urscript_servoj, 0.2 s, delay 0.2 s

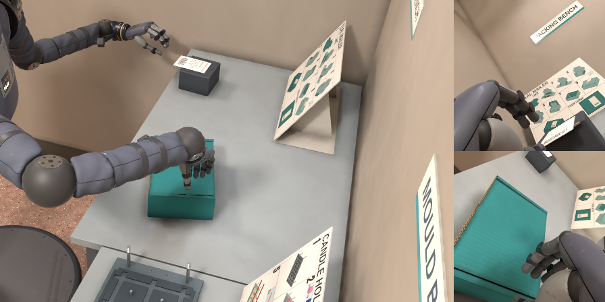R joints 90 50 -98 87 117 -53 -51, 578 -188 897, 6 0 -100, 23 97 2, 30, tips 15 25 124, 21 69 126, 4 69 126, -13 70 122, -27 72 109. L joints -1 36 36 73 125 -62 -89, 513 528 868, 80 -34 -50, -46 20 -87, 27, tips 15 -26 125, 24 -68 126, 6 -67 126, -10 -41 66, -21 -39 60. Torso joints 630. Base. Camera 467 -1248 1838, 14 77 -62, 99 -9 11
servoj([1.5788, 0.8660, -1.7033, 1.5144, 2.0435, -0.9295, -0.8861]) # right
rq_move(176) # right
set_thumb([0.015, 0.025, 0.124]) # right
set_index([0.021, 0.069, 0.126]) # right
set_middle([0.004, 0.069, 0.126]) # right
set_ring([-0.013, 0.070, 0.122]) # right
set_little([-0.027, 0.072, 0.109]) # right
servoj([-0.0261, 0.6257, 0.6224, 1.2766, 2.1895, -1.0746, -1.5573]) # left
rq_move(184) # left
set_thumb([0.015, -0.026, 0.125]) # left
set_index([0.024, -0.068, 0.126]) # left
set_middle([0.006, -0.067, 0.126]) # left
set_ring([-0.010, -0.041, 0.066]) # left
set_little([-0.021, -0.039, 0.060]) # left
set_torso([0.630])
set_base([0.000, 0.000, 0.0000])

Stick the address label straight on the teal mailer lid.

rq_move(177) # right
set_middle([0.004, 0.069, 0.125]) # right
servoj([0.0268, 0.6001, 0.5852, 1.2037, 2.1758, -1.0833, -1.6175]) # left
set_index([0.024, -0.068, 0.125]) # left
set_middle([0.006, -0.068, 0.126]) # left
set_base([0.000, 0.000, 0.0001])
